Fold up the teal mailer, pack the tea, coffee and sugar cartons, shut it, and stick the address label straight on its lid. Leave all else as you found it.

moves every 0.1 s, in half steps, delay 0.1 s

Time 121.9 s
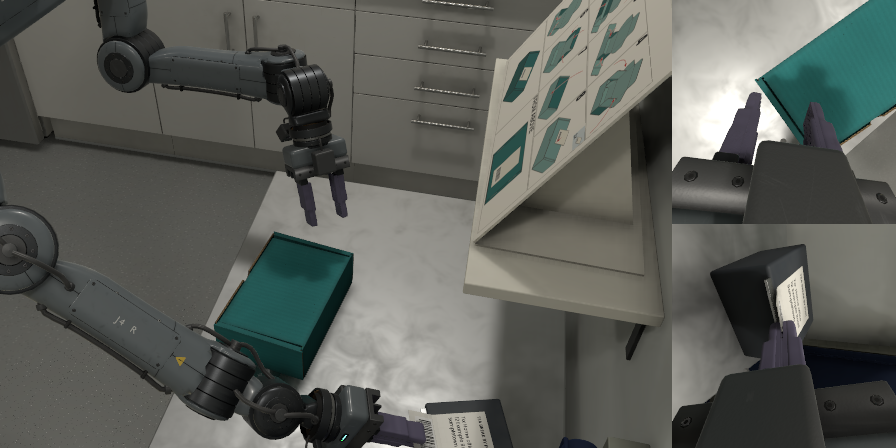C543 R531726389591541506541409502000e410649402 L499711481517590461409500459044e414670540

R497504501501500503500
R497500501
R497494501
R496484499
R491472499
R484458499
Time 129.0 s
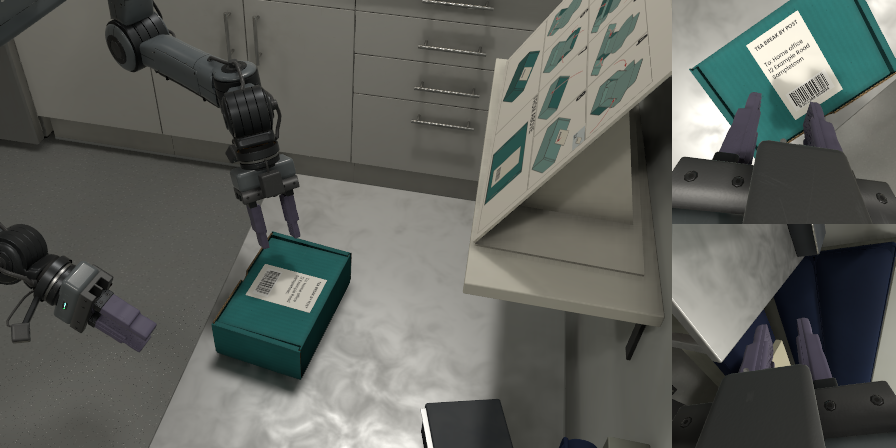C543 R436708416584543466540410484034e333646392 L480713474523590463411505455048e412672561

R495492489500500500540 L502476605505480482539
R497496491500500500540 L499480601503480481500
R499500497500500500538 L500482597503480481500
L503486592504482483500
L502488579505486486500
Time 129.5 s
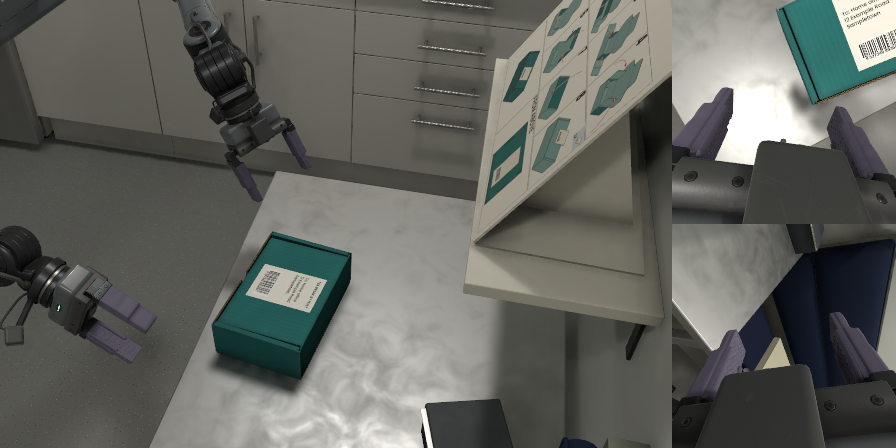C543 R435707415584543466540410484092e333643390 L480706503546585474423522440094e429657601

L500490568503486488500
L500494546
L501500520501496498500
hold
hold
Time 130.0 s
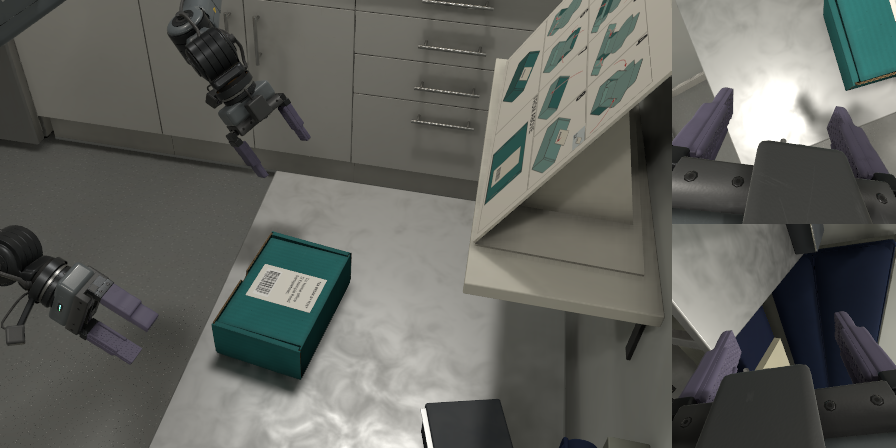C543 R435707415584543466540410484094e333643390 L480704515553582479430529434094e444643612

hold
hold
hold
hold
hold
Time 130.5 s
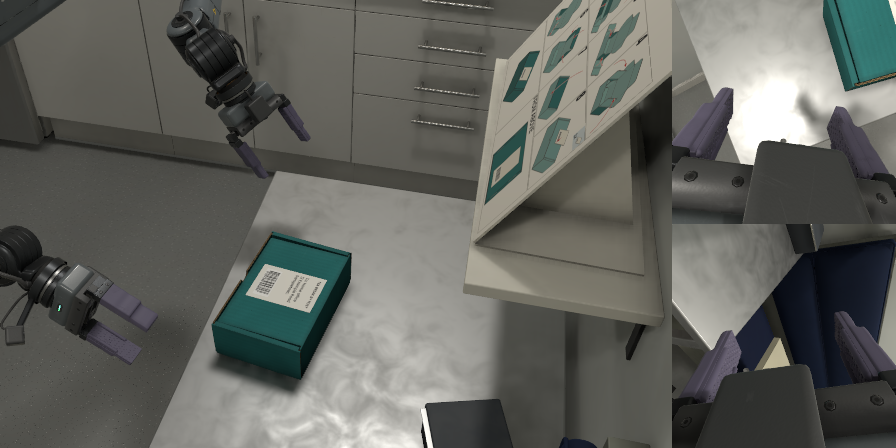C543 R435707414584543466540410484094e333643390 L480704515553582479430529434094e445643612

hold
hold
hold
hold
hold
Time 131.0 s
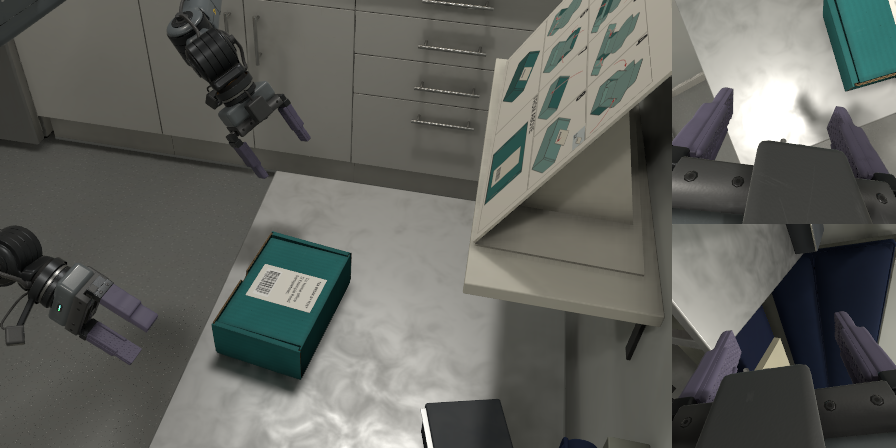C543 R435707414584543466540410484094e333643390 L480704515553582479430529434094e445643612

done
